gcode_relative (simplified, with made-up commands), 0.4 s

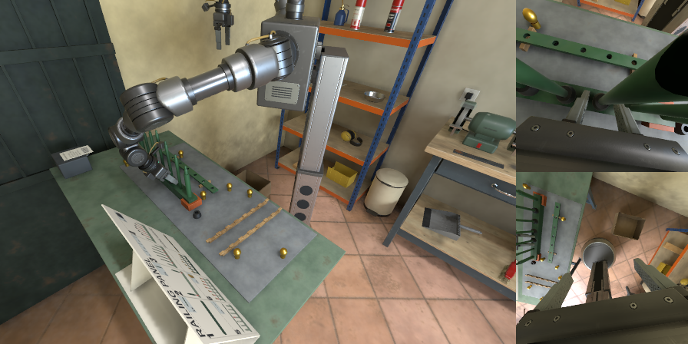R 361 -139 506, 0 0 -100, 0 -100 0, 110. L 446 311 61, -30 -48 -82, -85 53 0, 44. Base. Camera -37 1026 710, 14 -79 -60, -98 -21 6

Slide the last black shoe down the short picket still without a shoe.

T2 G91 G1 X1.4 Y2.5 Z4.2
